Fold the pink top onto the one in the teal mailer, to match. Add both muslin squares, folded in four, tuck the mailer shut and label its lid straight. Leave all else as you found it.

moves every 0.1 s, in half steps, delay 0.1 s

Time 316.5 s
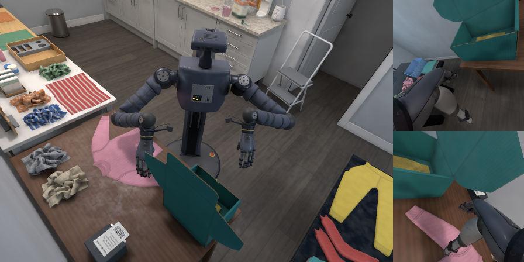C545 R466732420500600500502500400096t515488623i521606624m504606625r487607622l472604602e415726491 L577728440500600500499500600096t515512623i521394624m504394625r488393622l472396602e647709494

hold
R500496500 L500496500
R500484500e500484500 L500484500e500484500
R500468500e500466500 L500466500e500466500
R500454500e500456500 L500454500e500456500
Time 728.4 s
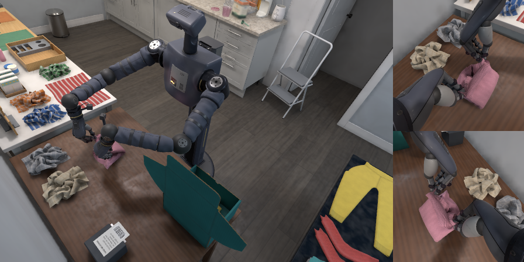C545 R385740461539585535493541409000t513542624i522551626m503552625r488547622l472549609e389698541 L410740442525585546587459528000t513459624i522448626m503447624r487453622l473450609e498699430

R491520487505500497500 L491522487504500496500
R492520488504500496500 L492520488504500496500
R491522487506500495500 L491520487504500496500
R491522487505500497500 L490520485504500496500
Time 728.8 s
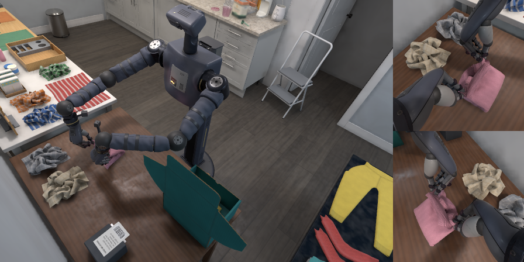C545 R383745458543582539494545411000t513542624i522551626m503552625r488547622l472549609e392697534 L408745439528582550585454526000t513459624i522448626m503447624r487453622l473450609e494698433

R494512492 L495514491
hold
R501500502500500500500
hold
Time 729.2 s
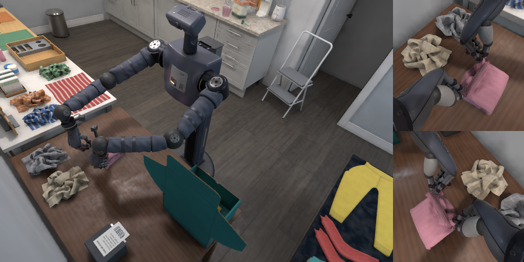C545 R382747457543581540495547412000t513542624i522551626m503552625r488547622l472549609e393696531 L407747438530581551584453526000t513459624i522448626m503447624r487453622l473450609e492698434

hold
hold
R496506496 L496506493
R491512491 L495512489500498500500
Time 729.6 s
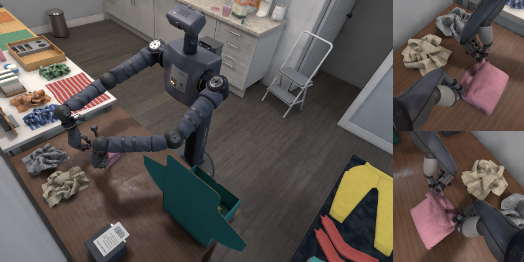C545 R382747457543581540495547412000t513542624i522551626m503552625r488547622l472549609e394696531 L407747438530581551584453526000t513459624i522448626m503447624r487453622l473450609e491697434

R490514489 L494514488
R490514489 L493516486
R491514491 L494514488
R492514493 L495512491
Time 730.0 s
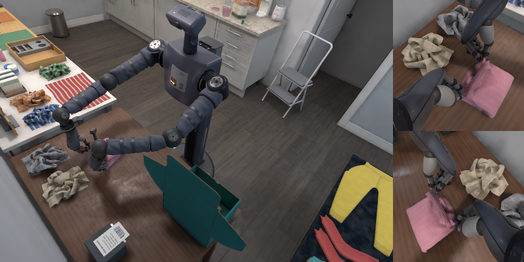C545 R380750455543581540495547412000t513542624i522551626m503552625r488547622l472549609e396694526 L405751435529581552584453526000t513459624i522448626m503447624r487453622l473450609e489697436

R493514495 L497512490
R493512495 L497512490
R496506496 L499508494
R497502499 L501504497500500500500
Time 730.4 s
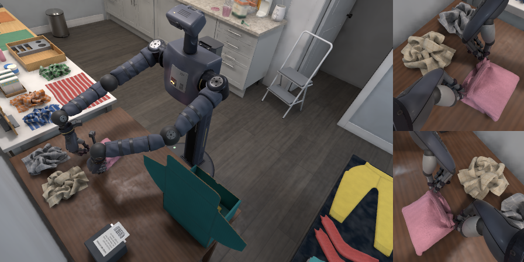C545 R379753453543580540495547412000t513542624i522551626m503552625r488547622l472549609e398693522 L405753433529581552584453526000t513459624i522448626m503447624r487453622l473450609e487696438

hold
hold
hold
Rt507535480i496479489m501492495r499503500l499503501 L500500500t507464480i496523489m501505497r500497500l498498500
Rt504511493i498498497m501506499r499511501l498513502 Lt504488494i498504497m501493500r499485502l497487501
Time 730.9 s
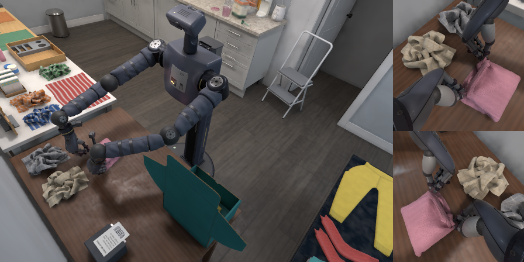C545 R379753453543581540495547412000t513542624i522551626m503552625r488547622l472549609e398693522 L405754433529581552584453527000t513459624i522448626m503447624r487453622l473450609e487696438

Rt503484500i500519500m501520501r499521501l499526501 Lt502517500i499483500m501482501r499477502l498479501
Rt502475501i500523500m501517501r500523501l501523500 Lt502526501i499479500m501480501r500479500l500478500
Rt502470502i499523499m500517501r501515499l502514498 Lt503529501i499479498m500484501r501488498l501485499
Rt500485501i499511500r501509498l502507498 Lt501515500i499488499r501492498l501491499
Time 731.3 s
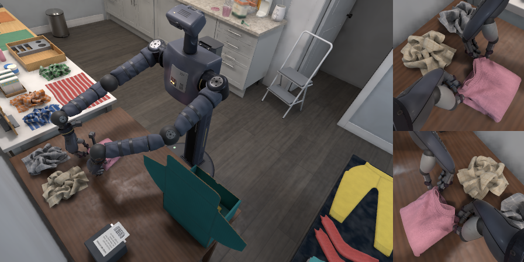C545 R378754453543581541495547412029t515526624i522570626m504569625r487569623l471573611e398693522 L405754433529581552584453527031t515475625i521431626m504428625r487430623l471428610e487696438

Rt500496500r501505499l501504499 Lt500503499i500496499r501494499l501495499
Ri500499500 Lt500499500
Rr500502500 Lr500498500
hold
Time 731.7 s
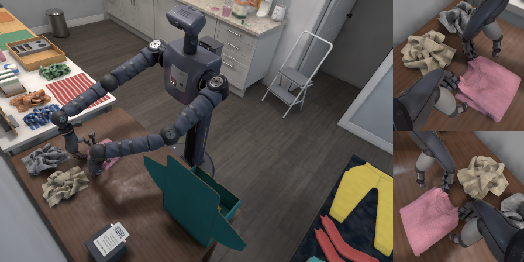C545 R379753453543581540495547412044t515517624i521576625m504576626r488576622l473578609e398693522 L405754433529581552584453526044t515483624i521424625m504424625r487423622l472422609e487696438

Lt500499500
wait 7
R498492501498500501500 L502492499499500503500
R496482502496500504500 L501480497494500505500
R495476503492500506500 L502474495492500506500
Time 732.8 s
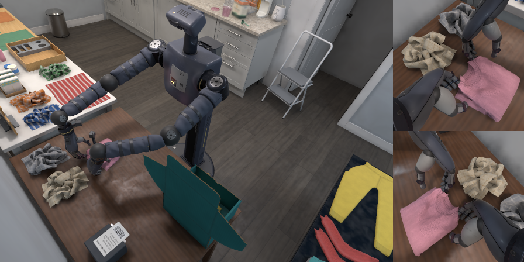C545 R378752453542582539494546411044t515517624i521576625m504576626r488577622l473578609e396694524 L404752433528582550585455527044t515483624i521424625m504424625r487423622l472422609e489697436

R495474503490500507500 L503472496492500506500
R496472504488502508500 L504472500489500510500
R499474507486500512500 L507474501486500512500
R500472509484500513500e475510557 L510474502484500513500e538504474
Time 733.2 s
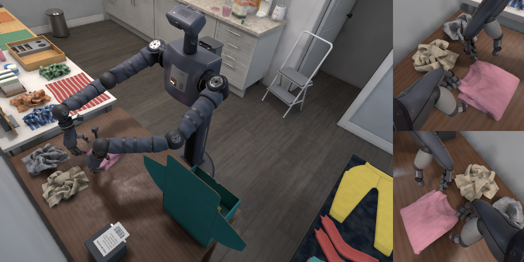C545 R377747454537587533491539408044t515517624i521576625m504576626r488577622l473578609e393695531 L405747432523587544587462530044t515483624i521424625m504424625r487423622l472422609e493697433

R503472510484500513500 L508472503484500513500e537500475
R502472508482500513500 L508472503484500513500
R502474508482500513500 L508474503484500513500
R501482506488500508500 L508482503488500511500
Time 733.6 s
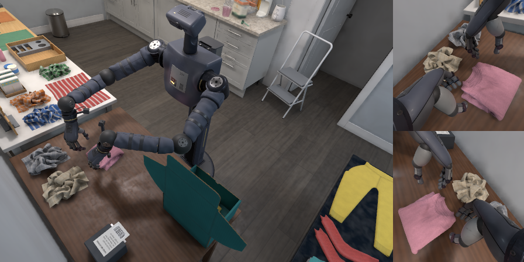C545 R377741455526594520488524404044t515517624i521576625m504576626r488577622l473578609e388698545 L407740432513594531591476535044t515483624i521424625m504424625r487423622l472422609e503698427

R502492504495500503500
R500498500 L500498500
hold
hold
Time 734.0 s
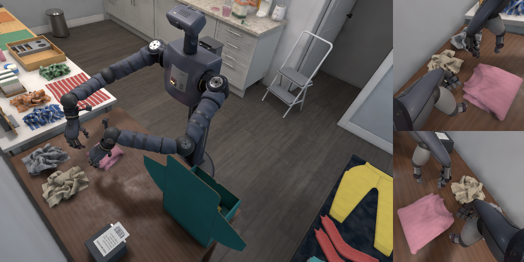C545 R377740456525595517487521403044t515517624i521576625m504576626r488577622l473578609e388699547 L407739432510595529591479535044t515483624i521424625m504424625r487423622l472422609e504699426

hold
hold
L500498500
hold
hold
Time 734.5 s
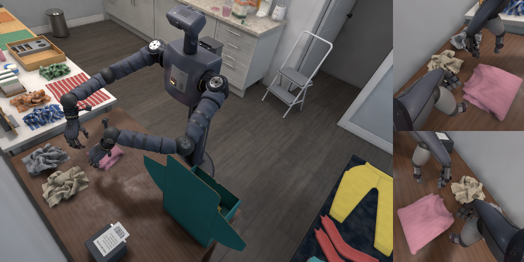C545 R377740456525595517487521403044t515517624i521576625m504576626r488577622l473578609e388699547 L407739432511595529591479535044t515483624i521424625m504424625r487423622l472422609e504699426

R502502499i500501500r500501500l500501500 L501502502t500501500i500499500m500499500r500499500l500498500
R507510501495502503500t500493500i500507500m500507500r500507500l500508500 L498510505496500504500t500507500i500493500m500493500r500493500l500492500
R513520500490506507500i500507500r500507500 L496518511491500509500r500493500
R516522501488506508500 L496524515489500510500
R519522502488506506500 L494524514489500510500
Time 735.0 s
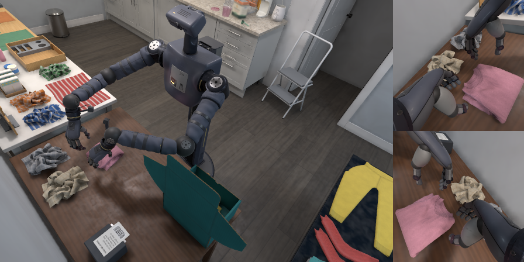C545 R379742455522597512484516403056t515512624i521582625m504582626r488583622l472586609e388702551 L406742433507597525592484536056t515488624i521418625m504418625r487417622l472414609e506701427

R518522500488508506500 L494524514491500509500
R517524498488506506500 L496524513491500509500
R515524499490504507500 L496524511491498509500
R513524498492504506500 L496526509493498508500
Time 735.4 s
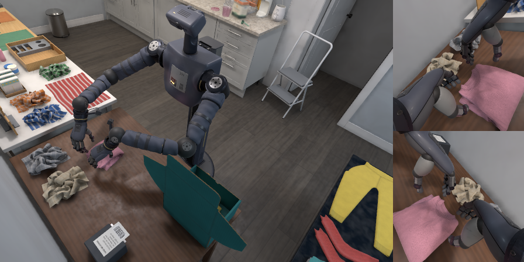C545 R382747455518598503479506402058t515511624i521583625m504583626r488584622l473586609e390707556 L405747436500598518593494537057t515489624i521417625m504417625r487416622l472414609e508706428

R510526497492502506500 L496526509492498506500
R510526497494502505500 L496526509494498505500
R506522499 L496520506
R502518499498500501500 L499518503498498501500
